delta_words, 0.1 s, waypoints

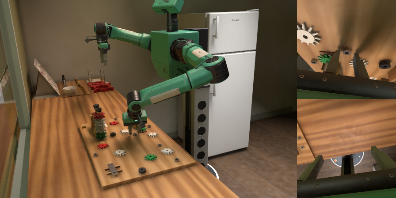R -295 270 1703, 0 100 0, -32 0 95, 110. L -90 539 1211, -8 89 45, -98 1 -21, 31. Base. Camera 580, -1 30 96, 100 4 0

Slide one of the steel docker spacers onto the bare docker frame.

R right 0 tipaway 0 L down 6 near 1 tipaway 0 B500500500
